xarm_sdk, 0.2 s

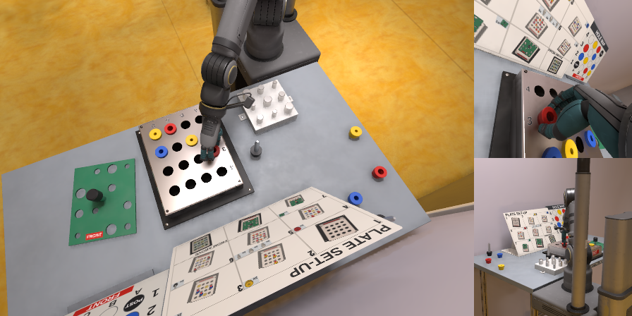R 416 -329 73, 0 -1 -100, 71 -70 1, 28, tips 13 19 104, 18 60 105, 3 60 105. Base. Camera 684 -367 660, -35 14 -93, 39 92 -1
arm.set_servo_cartesian([415.7, -329.4, 72.8, 179.7, 0.2, 45.6])
arm.set_gripper_position(295)
arm.move_thumb(12.9, 19.2, 104.4)
arm.move_index(17.8, 59.8, 105.4)
arm.move_middle(3.4, 59.7, 104.9)
base.move(0.0, 0.0, 0.0)

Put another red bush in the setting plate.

arm.set_servo_cartesian([416.4, -329.4, 67.4, 179.7, 0.2, 45.6])
arm.set_gripper_position(142)
arm.move_thumb(12.9, 24.2, 103.9)
arm.move_index(17.8, 55.8, 104.9)
arm.move_middle(3.4, 57.7, 104.9)
base.move(-0.2, -0.1, 0.0)
